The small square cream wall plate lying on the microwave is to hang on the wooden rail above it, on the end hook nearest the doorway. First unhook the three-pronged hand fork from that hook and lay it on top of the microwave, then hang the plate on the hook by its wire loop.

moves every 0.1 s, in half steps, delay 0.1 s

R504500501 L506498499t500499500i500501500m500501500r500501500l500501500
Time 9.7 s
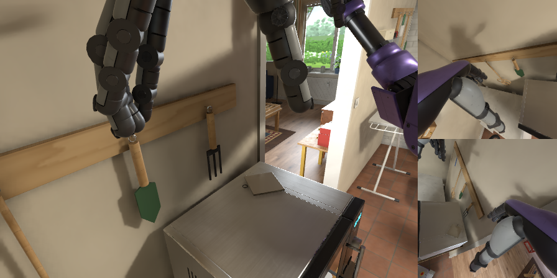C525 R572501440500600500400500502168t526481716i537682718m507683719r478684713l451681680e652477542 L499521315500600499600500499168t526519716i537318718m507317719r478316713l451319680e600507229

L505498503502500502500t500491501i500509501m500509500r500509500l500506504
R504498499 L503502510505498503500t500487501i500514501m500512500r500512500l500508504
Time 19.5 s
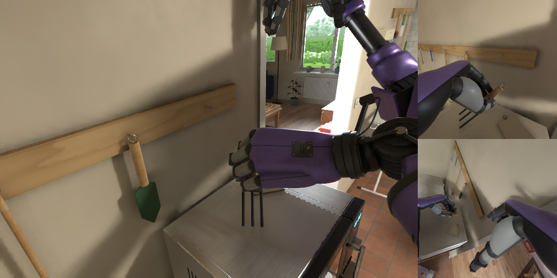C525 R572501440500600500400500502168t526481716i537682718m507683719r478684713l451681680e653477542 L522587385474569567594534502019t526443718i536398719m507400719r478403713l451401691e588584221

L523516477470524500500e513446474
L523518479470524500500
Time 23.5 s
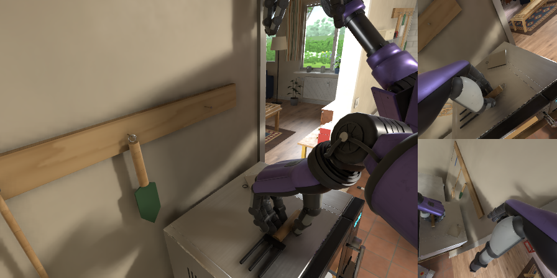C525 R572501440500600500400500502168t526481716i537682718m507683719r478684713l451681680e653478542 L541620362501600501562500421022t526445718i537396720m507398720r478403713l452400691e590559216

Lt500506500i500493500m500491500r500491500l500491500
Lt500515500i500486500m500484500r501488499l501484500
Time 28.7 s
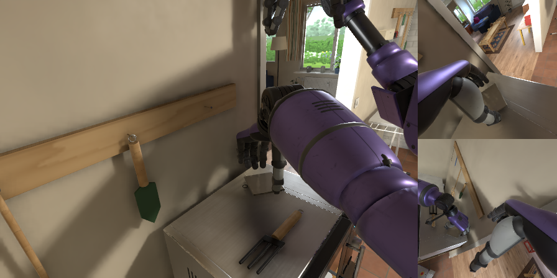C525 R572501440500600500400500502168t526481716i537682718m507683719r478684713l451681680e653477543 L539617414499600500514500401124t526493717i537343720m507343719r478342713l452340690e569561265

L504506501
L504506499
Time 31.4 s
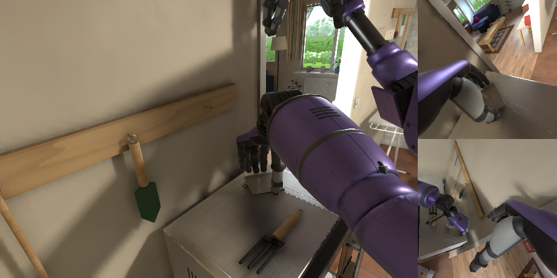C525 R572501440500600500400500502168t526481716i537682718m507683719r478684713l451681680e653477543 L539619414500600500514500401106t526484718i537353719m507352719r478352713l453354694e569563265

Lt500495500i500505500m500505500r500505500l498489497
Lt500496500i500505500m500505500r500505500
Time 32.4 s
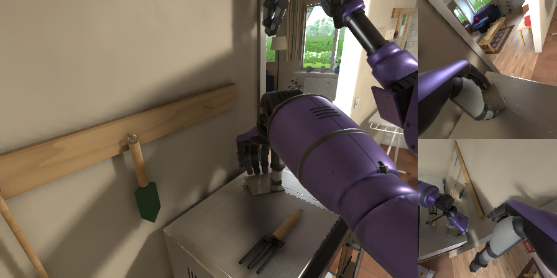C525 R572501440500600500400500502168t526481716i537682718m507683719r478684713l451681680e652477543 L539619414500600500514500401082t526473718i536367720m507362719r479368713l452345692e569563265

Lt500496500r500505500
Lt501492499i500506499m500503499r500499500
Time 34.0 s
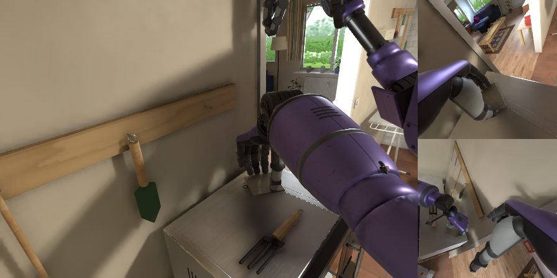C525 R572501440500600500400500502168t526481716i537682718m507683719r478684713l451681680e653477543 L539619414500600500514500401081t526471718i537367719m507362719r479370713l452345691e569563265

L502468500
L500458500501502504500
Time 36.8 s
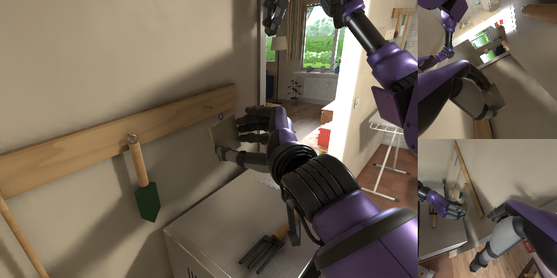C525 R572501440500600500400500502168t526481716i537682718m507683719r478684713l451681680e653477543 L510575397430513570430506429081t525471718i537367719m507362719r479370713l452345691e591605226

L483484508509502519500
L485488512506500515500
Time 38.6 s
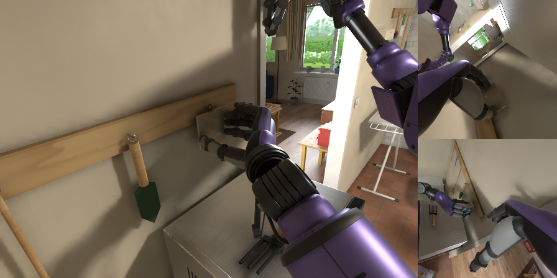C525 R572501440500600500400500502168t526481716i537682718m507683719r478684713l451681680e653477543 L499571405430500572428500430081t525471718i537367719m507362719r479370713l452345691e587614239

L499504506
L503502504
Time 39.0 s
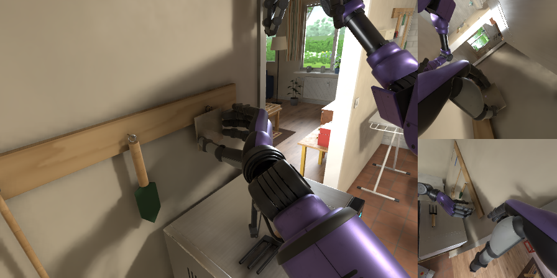C525 R572501440500600500400500502168t526481716i537682718m507683719r478684713l451681680e652477543 L498572407430500571429500430081t525471718i537367719m507362719r479370713l452345691e587615241

hold
L504498499t502478497i499512498m500506499r499498500l500499500
Lt501496500i500498500m500496500r499487501l500497499
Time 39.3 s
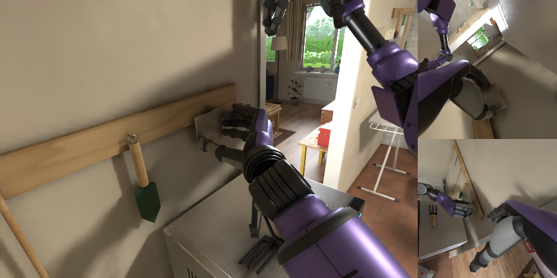C525 R572501440500600500400500502168t526481716i537682718m507683719r478684713l451681680e652477543 L498572407430500571429500430081t525471718i537367719m507362719r479370713l452345691e587615241

Lt501516500i500482500m500486500r500479501l500495498
Lt501524500i500477500m500482500r500478500l500494498
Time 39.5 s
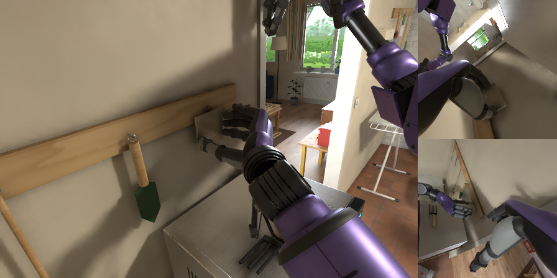C525 R572501440500600500400500502168t526481716i537682718m507683719r478684713l451681680e652477543 L498572406430500571429500430081t526469718i537365720m507359719r478361714l452343691e587615241

Lt500523500i500480500m500486500r500485499
Li500492500
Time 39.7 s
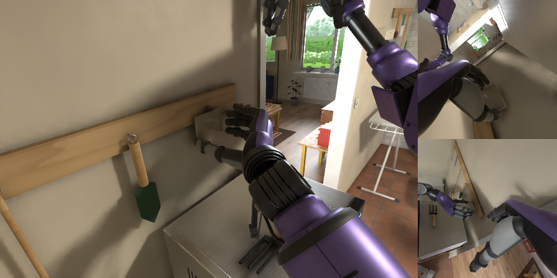C525 R572501440500600500400500502168t526481716i537682718m507683719r478684713l451681680e652477543 L498572407430500571429500430116t526488718i537346720m507346719r478347714l452341690e587615241

L502498500
hold
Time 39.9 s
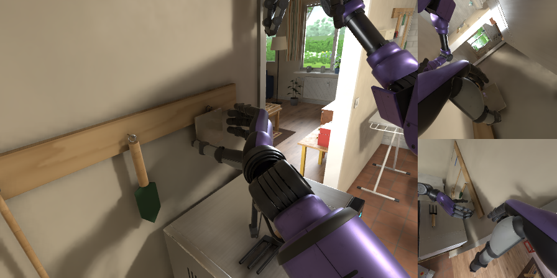C525 R572501440500600500400500502168t526481716i537682718m507683719r478684713l451681680e652477543 L498573407430500571429500430126t526494718i537342720m507343719r478342713l452339689e587615241

Lt500499500
Lt500499500
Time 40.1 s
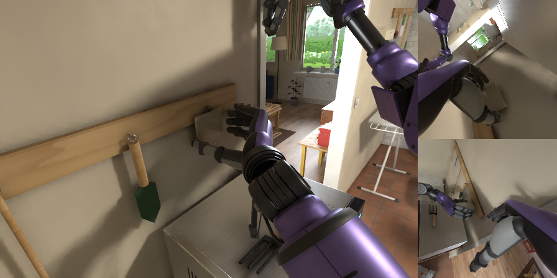C525 R572501440500600500400500502168t526481716i537682718m507683719r478684713l451681680e652477543 L498573407430500571429500430126t526494718i537342720m507343719r478342713l452339689e587615241

hold
hold
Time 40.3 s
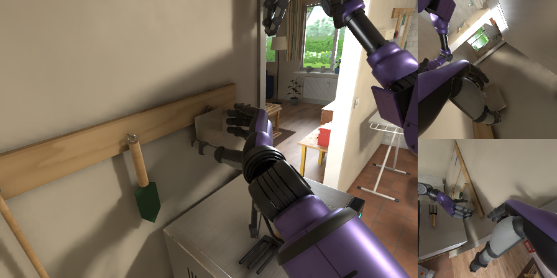C525 R572501440500600500400500502168t526481716i537682718m507683719r478684713l451681680e652477543 L498573407430500571429500430125t526494718i537342720m507343719r478342713l452339689e587615241

L506498499
L507498495
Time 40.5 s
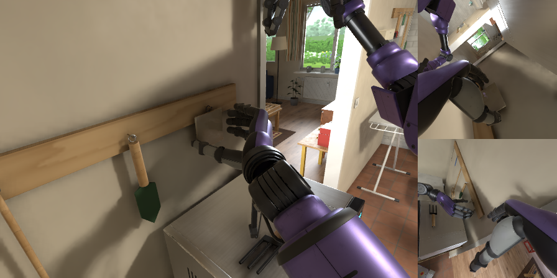C525 R572501440500600500400500502168t526481716i537682718m507683719r478684713l451681680e652477543 L498573407430500571429500430125t526494718i537342720m507343719r478342713l452339689e587615241

L515496490
L522496481
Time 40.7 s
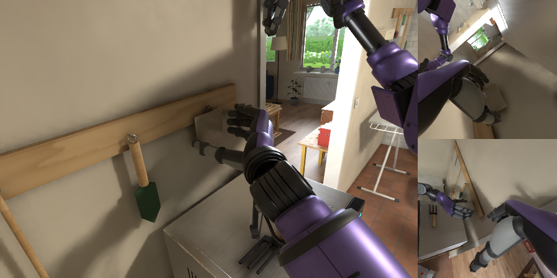C525 R572501440500600500400500502168t526481716i537682718m507683719r478684713l451681680e652477543 L499573406430500571429500430125t526494718i537342720m507343719r478342713l452339689e587615241

L530498472
L537498463e517512477
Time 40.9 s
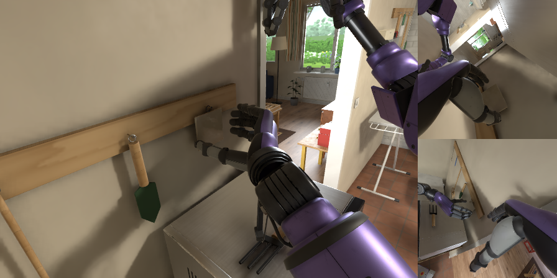C525 R572501440500600500400500502168t526481716i537682718m507683719r478684713l451681680e652477543 L501573404430500571429500430125t526494718i537342720m507343719r478342713l452339689e588615238

L545496458e522512469
L550496451e527514464
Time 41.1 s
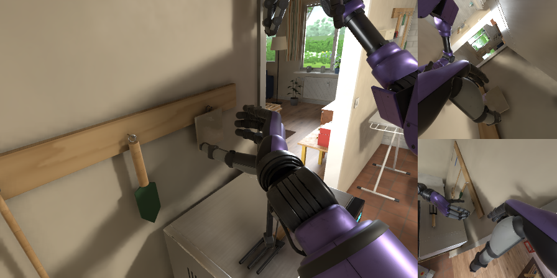C525 R572501440500600500400500502168t526481716i537682718m507683719r478684713l451681680e652477543 L506573399429500571429500429125t526494718i537342720m507343719r478342713l452339689e591616233

L552498449e530516466
L548496451e530516468
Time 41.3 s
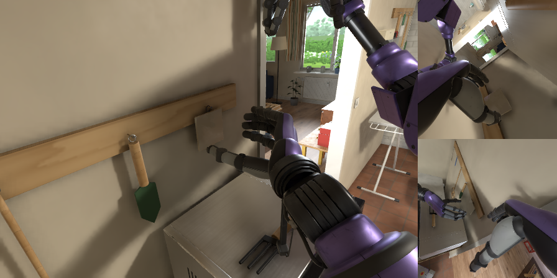C525 R572501440500600500400500502168t526481716i537682718m507683719r478684713l451681680e652477543 L511573393429500571429500429125t526494718i537342720m507343719r478342713l452339689e595616227

L543498458e525516476
L534498467e518516487
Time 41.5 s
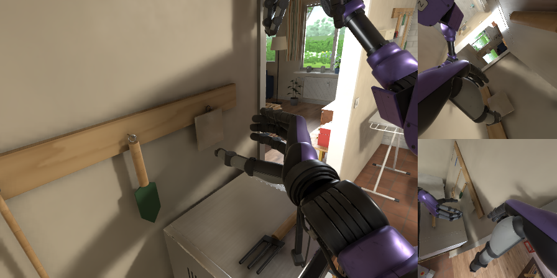C525 R572501440500600500400500502168t526481716i537682718m507683719r478684713l451681680e652477543 L516572388429499571429500429125t526494718i537342720m507343719r478342713l452339689e599616221

L525498478e512514496
L516498486e505512503
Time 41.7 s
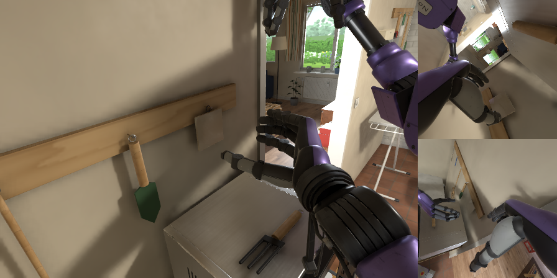C525 R572501440500600500400500502168t526481716i537682718m507683719r478684713l451681680e652477543 L519572385430499571429500430125t526494718i537342720m507343719r478342713l452339689e602616217

L509498493
hold
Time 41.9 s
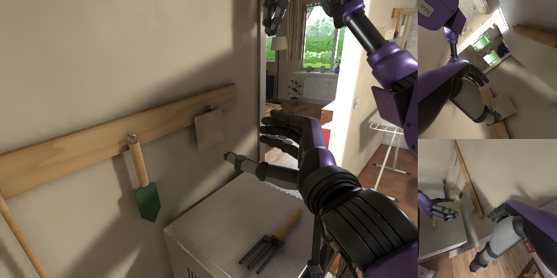C525 R572501440500600500400500502168t526481716i537682718m507683719r478684713l451681680e652477543 L521573383430500571429500430125t526494718i537342720m507343719r478342713l452339689e604616215

hold
hold
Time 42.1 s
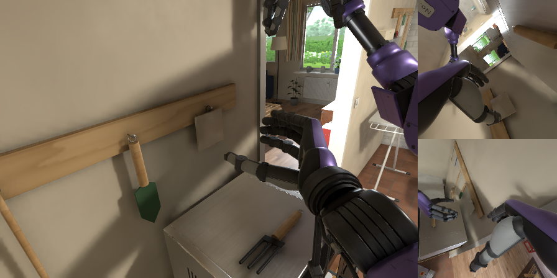C525 R572501440500600500400500502168t526481716i537682718m507683719r478684713l451681680e652477543 L521573383430500571429500430125t526494718i537342720m507343719r478342713l452339689e604616215

hold
hold
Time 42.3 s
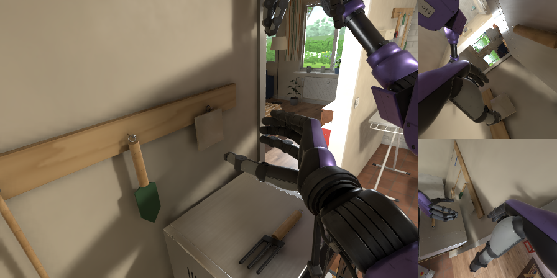C525 R572501440500600500400500502168t526481716i537682718m507683719r478684713l451681680e652477543 L521573383430500571429500430125t526494718i537342720m507343719r478342713l452339689e604616215

hold
hold
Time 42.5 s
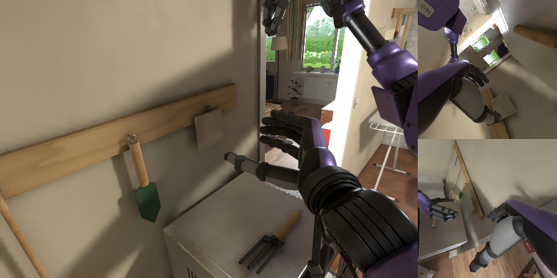C525 R572501440500600500400500502168t526481716i537682718m507683719r478684713l451681680e653477543 L521573383430500571429500430125t526494718i537342720m507343719r478342713l452339689e604616215

hold
hold
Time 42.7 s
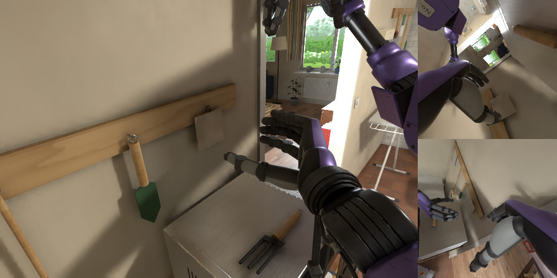C525 R572501440500600500400500502168t526481716i537682718m507683719r478684713l451681680e653477543 L521573383430500571429500430125t526494718i537342720m507343719r478342713l452339689e604616215

hold
hold
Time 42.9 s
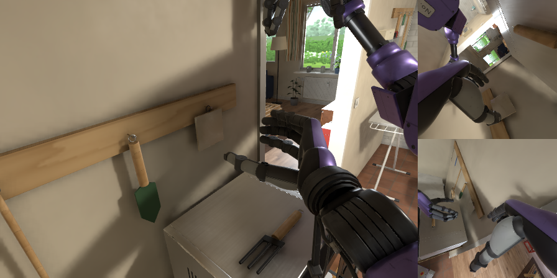C525 R572501440500600500400500502168t526481716i537682718m507683719r478684713l451681680e653477543 L521573383430500571429500430125t526494718i537342720m507343719r478342713l452339689e604616215

done
